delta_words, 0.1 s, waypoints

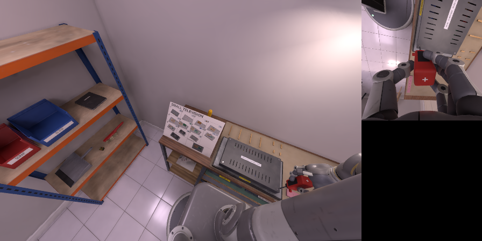R 572 635 118, 8 100 6, 34 -8 94, 35, tips 0 -28 174, 30 11 177, 0 31 178, -30 3 177. Base. Head 28 52. Camera 1742, 0 79 62, 100 0 0

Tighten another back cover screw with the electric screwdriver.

R right 1 down 3 tipaway 0 close 15t500524491i500496499m500470489r500498499 B499500500 E499500
